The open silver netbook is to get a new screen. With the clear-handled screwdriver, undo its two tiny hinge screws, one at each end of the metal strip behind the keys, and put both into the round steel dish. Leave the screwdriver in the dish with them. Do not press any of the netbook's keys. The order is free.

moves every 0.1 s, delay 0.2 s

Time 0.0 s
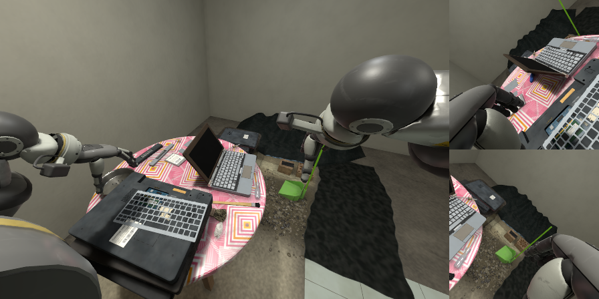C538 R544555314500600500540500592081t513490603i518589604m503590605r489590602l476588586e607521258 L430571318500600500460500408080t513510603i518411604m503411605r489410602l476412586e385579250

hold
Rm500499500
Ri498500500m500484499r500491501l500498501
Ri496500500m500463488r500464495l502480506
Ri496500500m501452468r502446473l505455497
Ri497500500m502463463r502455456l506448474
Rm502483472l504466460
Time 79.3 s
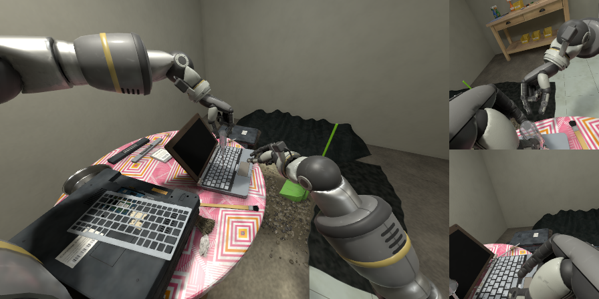C538 R520575342426560532537496593007t513525605i513553606m506537562r492534555l482533550e583585247 L497555344505595468401502488007t513475604i513449605m505462552r491465547l482465543e410509310

R491506505502487489500 L493500501500513500500
R491507505501487489500 L493500501500514500500
R490506506501487489500e502483515 L493500502500514500500
R489506506502488489500e501483515 L493500502500513500500
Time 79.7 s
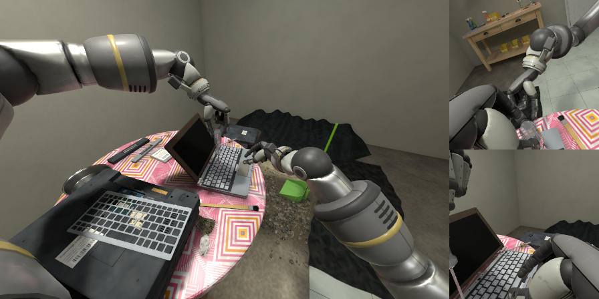C538 R516578344433572520517488598007t513525605i513553606m506537562r492534555l482533550e584579253 L494555344499595468400502509007t513475604i513449605m505462552r491465547l482465543e414510312

R490507505502488488500e498485514 L493500501500513500500
R490507505502487488500 L494500501500514500500
R489507506502487489500 L494500502500514500500
R488507506502487489500 L494501501500514500500
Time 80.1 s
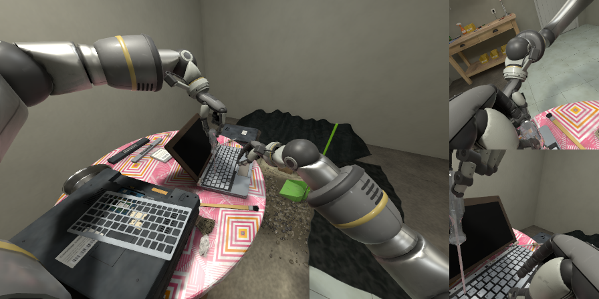C538 R512582346444582510495485599007t513525605i513553606m506537562r492534555l482533550e584572259 L490555345493595469405502530007t513475604i513449605m505462552r491465547l482465543e418511315

R489507505502488489500 L494501501500513500500
R489507505502488488500 L492501502500513500500
R489507505501488488500 L490501502500514500500
R488507505501487489500 L490502502500514500500
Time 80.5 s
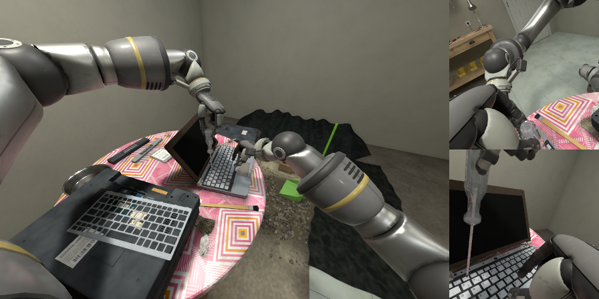C538 R507585348458591503473484595007t513525605i513553606m506537562r492534555l482533550e580567265 L487555346487595471413502549007t513475604i513449605m505462552r491465547l482465543e422511317

R488508505502487489500 L491503502500513500500
R489508505502488488500 L492504501500513500500
R488508505502488488500 L492504501500514500500
R488508505502487489500 L493504501500514500500
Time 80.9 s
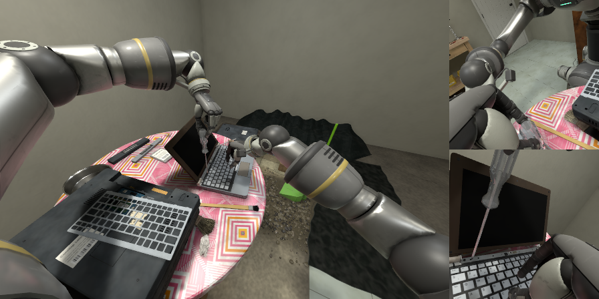C538 R503589350474597499453488587007t513525605i513553606m506537562r492534555l482533550e573562271 L483557347481595475425503566007t513475604i513449605m505462552r491465547l482465543e425512318

R488507505502487489500 L494504501500513500500
R488508505502488488500e482487512 L494505501500514501500
R489507505502489489500e484484512 L495504501500513501500
R494504503501493494500e491489507 L497502501500508500500
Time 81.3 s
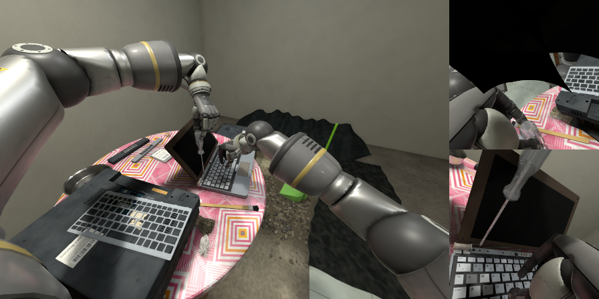C538 R498593352492600499435496576007t513525605i513553606m506537562r492534555l482533550e566557277 L480558347477595479440503580007t513475604i513449605m505462552r491465547l482465543e429513319

hold
hold
R499500500500500500500
hold
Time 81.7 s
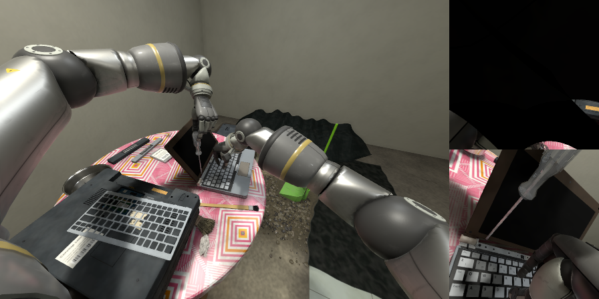C538 R496594353500600500429500570007t513525605i513553606m506537562r492534555l482533550e563555278 L478559348474595482449503586007t513475604i513449605m505462552r491465547l482465543e430513320

L500501500
L500505499
L499509499
L498509499500499500500
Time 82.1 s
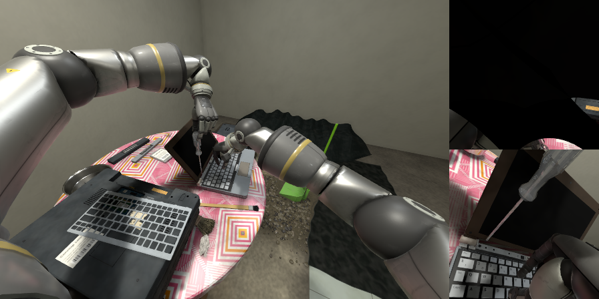C538 R496594353500600500429500570007t513525605i513553606m506537562r492534555l482533550e563555279 L478560347474595482449503586007t513475604i513449605m505462552r491465547l482465543e430514320

L499507499
L500504500
hold
hold
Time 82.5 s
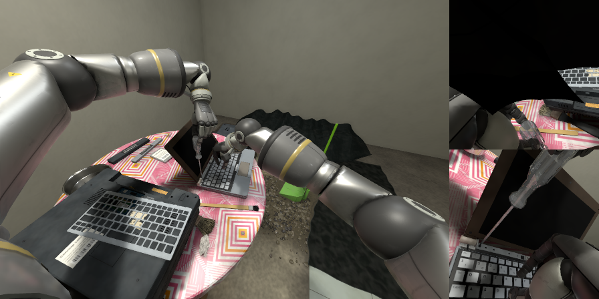C538 R496594353500600500429500570007t513525605i513553606m506537562r492534555l482533550e563555278 L478563347475595481448503585007t513475604i513449605m505462552r491465547l482465543e429515320

hold
L499500500
hold
L499501501
L500502501i503516494r500499500
L500502500
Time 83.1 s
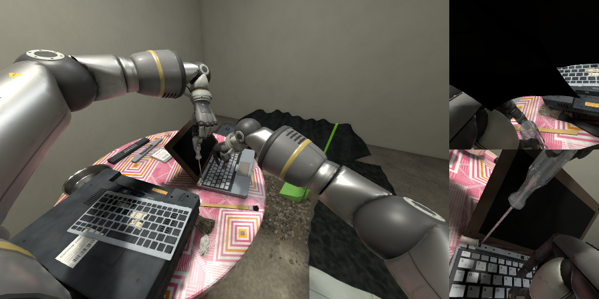C538 R496594353500600500429500570007t513525605i513553606m506537562r492534555l482533550e563555278 L478564347475595481448503585007t513475604i513449605m505462552r491465547l482465543e429515320

hold
L500501500
hold
L500500500
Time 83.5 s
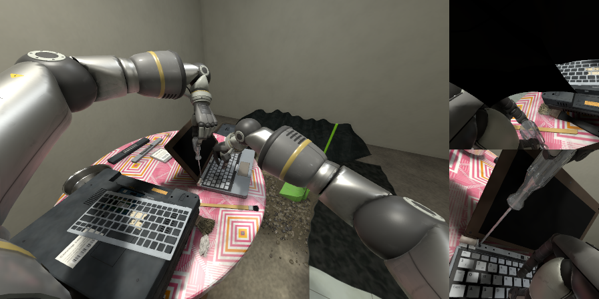C538 R496594353500600500429500570007t513525605i513553606m506537562r492534555l482533550e563555278 L478564347475595481448503585007t513475604i514449605m505462552r491464547l482465543e429515320

hold
hold
hold
L500501500
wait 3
L500499500t503483494
hold
L501499500
hold
